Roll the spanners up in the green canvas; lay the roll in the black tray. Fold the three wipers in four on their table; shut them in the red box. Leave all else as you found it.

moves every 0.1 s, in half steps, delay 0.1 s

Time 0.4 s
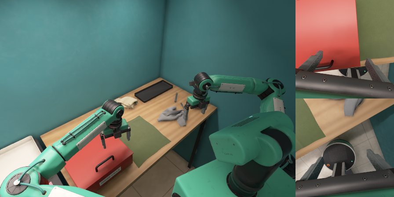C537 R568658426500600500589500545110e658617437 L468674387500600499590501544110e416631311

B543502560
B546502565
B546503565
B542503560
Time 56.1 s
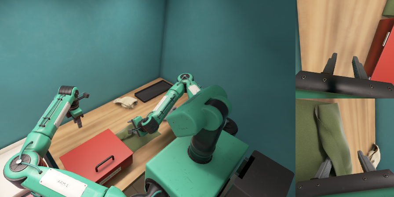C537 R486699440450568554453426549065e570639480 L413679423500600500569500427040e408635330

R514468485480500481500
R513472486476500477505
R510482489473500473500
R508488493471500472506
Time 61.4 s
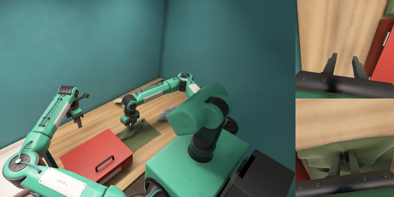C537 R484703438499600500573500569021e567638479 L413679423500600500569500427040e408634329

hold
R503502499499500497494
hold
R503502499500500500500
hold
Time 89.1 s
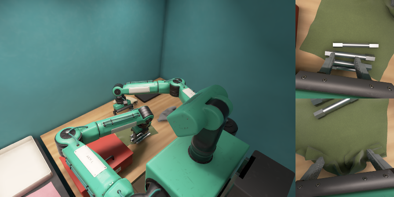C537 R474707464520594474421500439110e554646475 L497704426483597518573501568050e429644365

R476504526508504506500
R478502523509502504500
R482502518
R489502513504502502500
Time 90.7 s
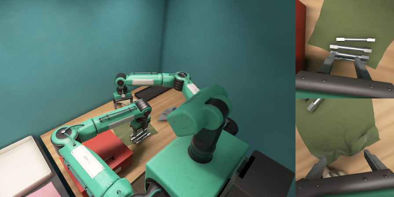C537 R473691473504599489405501469097e564635478 L498694422493599508574500567056e427640363

R546478511504538500500e541484511 L516486472491508491503
R547480512505536498494 L515490474492506494504
R549482513505536498500 L511494477494506495500
R551486514504538500494 L511498483495504496500
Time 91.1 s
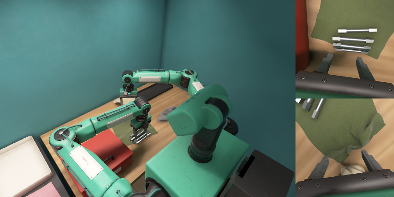C537 R482687476502600492400502496085e576632481 L501691417498600502578500563060e426640362

R551488514504538500500
R552488512504536500494
R550488507505536498500 L500498496
R547490503505538498494e539490502
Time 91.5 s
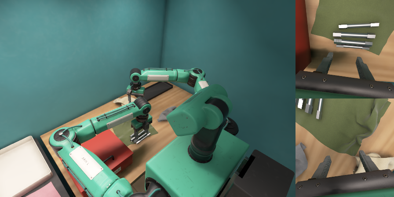C537 R494685479500600495403501524073e588631482 L502691416500600501578500562060e426641362

R542492501504538500500e538492501
R538494496504536500494e531494500
R531496491503536499500e527498500
R528496485503536499496e521496499
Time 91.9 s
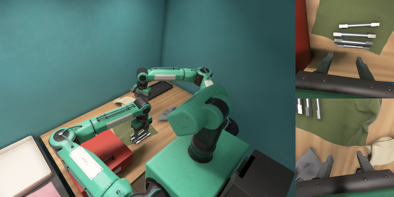C537 R503684479500600499414500550061e596629482 L502691416500600501578500562060e426641362

R523496480498536499500
R520498477496536500500
R519498476494538499500
R519498474494536499495
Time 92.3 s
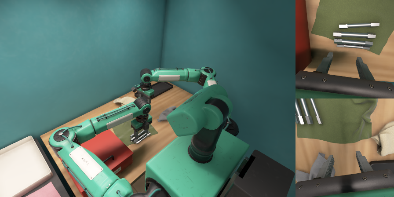C537 R507684475499600497431502572057e601629482 L502691416500600501578500562060e426641362

R519498474493536501500
R519498474493536501497
R519498474491538500500
R520498472491536500497e521498497
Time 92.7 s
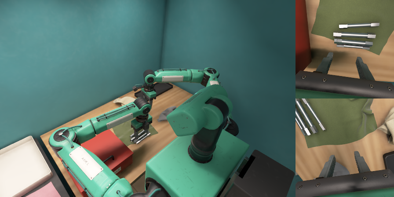C537 R512684470498600492453506588049e606631481 L502691416500600501578500562060e426641362

R520500472494536499500
R520498472494536499500
R520498472493536501500
R520500472493538501495
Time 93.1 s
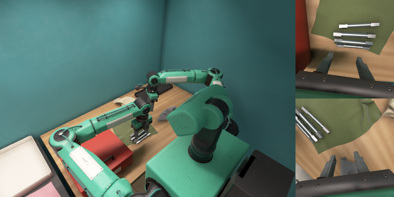C537 R516684465495599488479511597046e612630480 L502691416500600501578500562060e426641362

R521500470493536501500
R521500470494536499497
R521500470494536499500
R519500469493536501500e528500494
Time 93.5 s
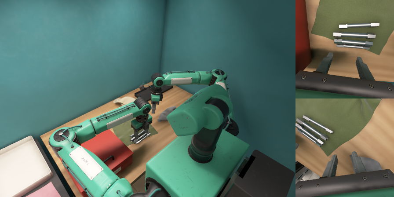C537 R520684459491599485507515599038e618632479 L502691416500600501578500562060e426641362

R519502469491538500500e526496493
R519502469491538500495e526502493
R520502468493536501500
R520502468493536501500
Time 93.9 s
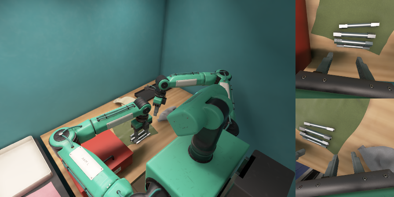C537 R525685453486597483533521592033e624632477 L502691416500600501578500562060e426641362

R519502471494532499500
R515502474496528500497
R512500479497522501500
R510500485497514501500
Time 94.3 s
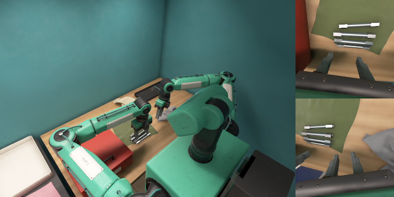C537 R528686447482597483554525581030e629633476 L502691416500600501578500562060e426641362

R504498491498508499500
hold
R499498497500500500500
hold
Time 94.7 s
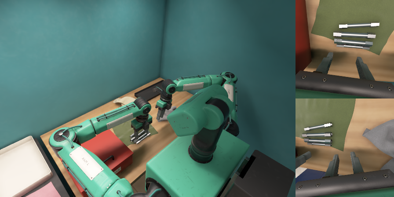C537 R529686446481597482558525577030e630633475 L502691416500600501578500562060e426641362

R499500497500500500496
R500502491496502503500 L507502499
R498504486494504504494 L513508500500498500505
R497512479490506506500 L520514501500494500500
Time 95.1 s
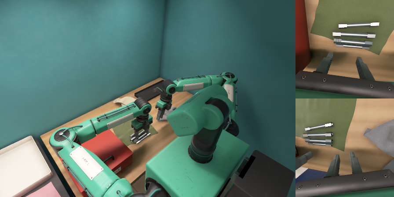C537 R529686445479596480558528576020e630634475 L504692416500600500578500563065e427641363

R494518475487510509494 L521520502500492500503
R494524475484510510500 L520524501500492500500
R493528474484510510495 L518524500500492500500
R492532476487510509500 L513522502500494500500
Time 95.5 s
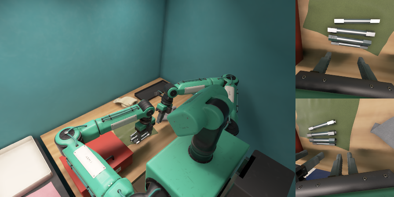C537 R527692440471592472561540568007e634638474 L508697416500600500574500567068e430644366

R488534479487510509497 L507524504500496500500
R486536482488508507500e502514501 L505528503
R487538485490508506500e499510502 L505528503
R489540486 L504526502
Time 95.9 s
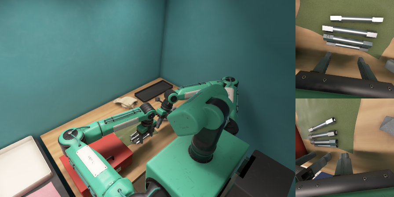C537 R525700437464587466563549560000e634641474 L509703418500600500573500568068e431648367

R491540487 L503524499
R494532490 L501518498
R496522494 L499510497
R498510495
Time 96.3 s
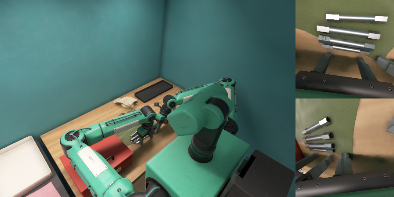C537 R523707435463587466563550559000e632643475 L510707418500600500573500568068e431650367

L499500497
L496500505500502500500
L491500509500504500500
L484498514500508500500
